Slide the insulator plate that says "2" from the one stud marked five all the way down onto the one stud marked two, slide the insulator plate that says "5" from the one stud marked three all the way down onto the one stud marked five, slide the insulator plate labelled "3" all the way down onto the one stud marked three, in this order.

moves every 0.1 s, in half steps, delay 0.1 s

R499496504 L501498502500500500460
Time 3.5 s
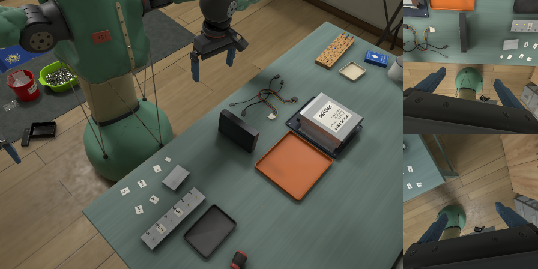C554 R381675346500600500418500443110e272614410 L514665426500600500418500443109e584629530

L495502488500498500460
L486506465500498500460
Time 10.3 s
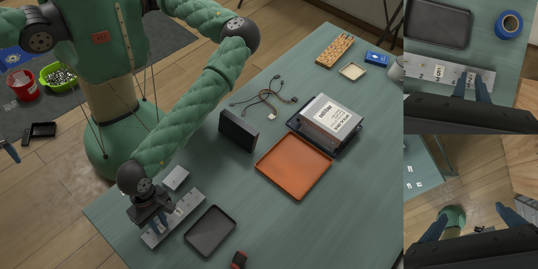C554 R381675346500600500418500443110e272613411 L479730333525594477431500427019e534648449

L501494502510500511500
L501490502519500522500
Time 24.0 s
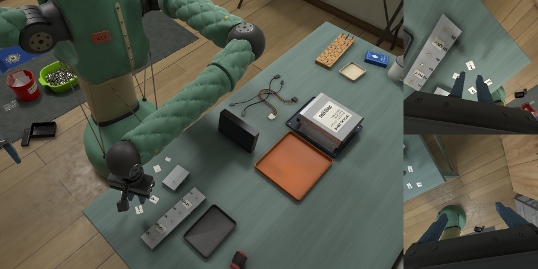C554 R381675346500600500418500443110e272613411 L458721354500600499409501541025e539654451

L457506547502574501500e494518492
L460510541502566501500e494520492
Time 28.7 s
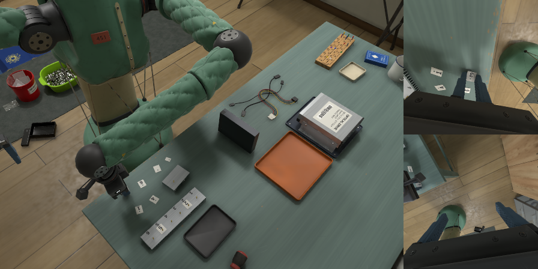C554 R381675346500600500418500443110e272613411 L449731364515599509448500585019e532656446

L502456501499502504500
L516466494502516501500
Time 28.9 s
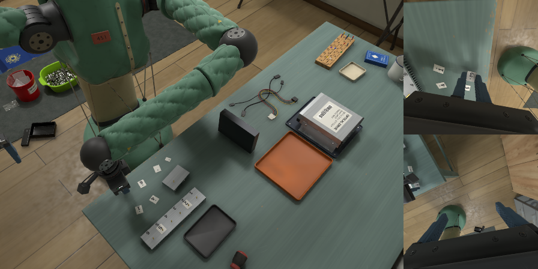C554 R381675346500600500418500443110e272613411 L449727364512599507448500586019e533654447

L537476485500532500500
L559484478500548500500e516502510
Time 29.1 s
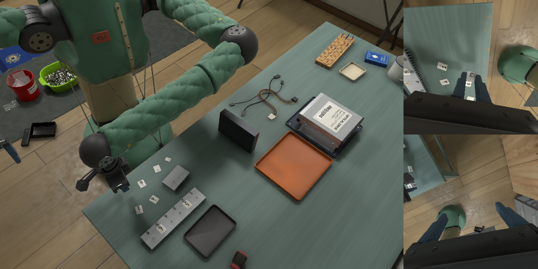C554 R381675346500600500418500443110e272613410 L451724363512599507455499589019e535654448

L571490473498558499500e521504514
L577494468498564499500e523510514
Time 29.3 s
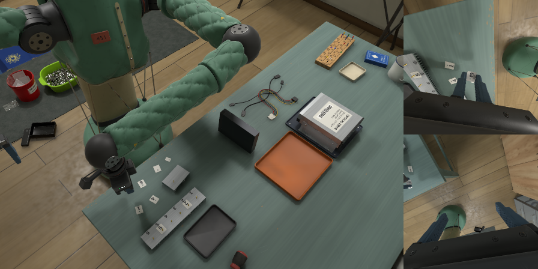C554 R382675346500600500418500443110e272613411 L458723360513599504473499596019e538653451

L575498468500566500500e522518512
L575498468500566500500e522520512
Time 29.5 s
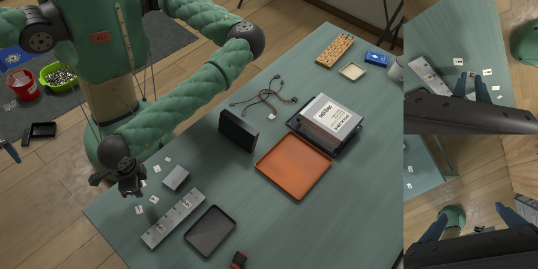C554 R381675346500600500418500443110e272613411 L466723357514599501496500600019e541654453

L574500470498566499500e525524515
L574502470498566499500e523522514
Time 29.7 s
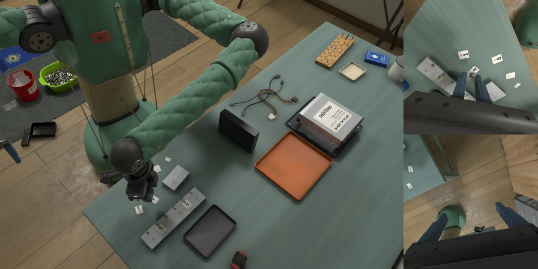C554 R381675346500600500418500443110e272613411 L473723353513599498520500598019e544656455

L574504470498564499500e520524511
L565506474500556500500e514524508
